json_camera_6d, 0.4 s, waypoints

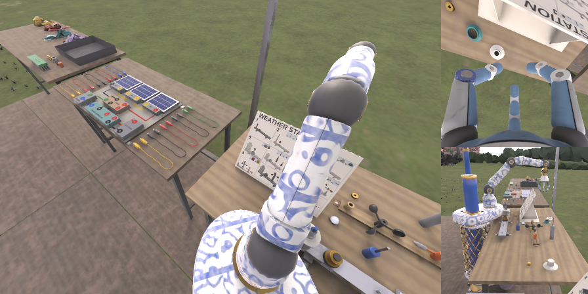R 413 -109 710, 0 65 76, -68 -56 48, 47, tips 0 -32 146, 27 16 147, -28 16 147. Base. Head -14 50. Camera 755, 0 -64 -77
{"arm": {"position": [0.413, -0.109, 0.710], "rotation": [-0.737, 0.514, -0.439, -0.676, -0.563, 0.475], "gripper": 0.047, "thumb": [0.000, -0.032, 0.146], "index": [0.027, 0.016, 0.147], "middle": [-0.028, 0.016, 0.147]}, "base": [0.000, 0.000, 0.000], "head": [-0.248, 0.878]}

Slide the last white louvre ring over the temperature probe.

{"arm": {"position": [0.494, -0.041, 0.811], "rotation": [-0.844, 0.411, -0.344, -0.536, -0.647, 0.543], "gripper": 0.048, "thumb": [0.000, -0.032, 0.146], "index": [0.027, 0.016, 0.147], "middle": [-0.028, 0.016, 0.147]}, "base": [0.000, 0.000, 0.000], "head": [-0.245, 0.879]}
